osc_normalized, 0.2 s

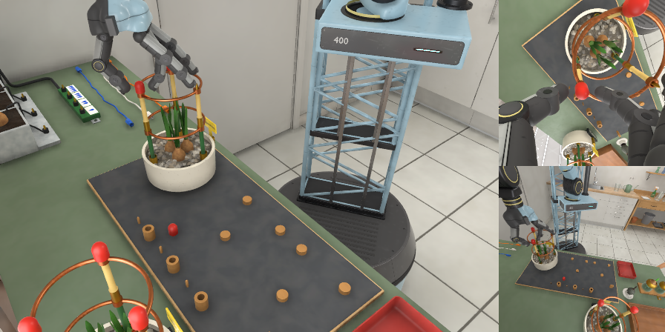R 537 -418 284, -1 10 -100, -35 93 9, 36, tips 0 -31 175, 30 111 167, 0 29 178, -30 111 168. Camera 1207 55 684, -74 -26 -62, -32 95 -1

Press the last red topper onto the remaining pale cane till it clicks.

[0.000, -0.001, 0.017, 0.000, 0.000, 0.000, 0.50, 0.000, 0.011, -0.002, 0.000, 0.052, -0.041, 0.000, -0.009, 0.000, 0.000, 0.022, -0.023]
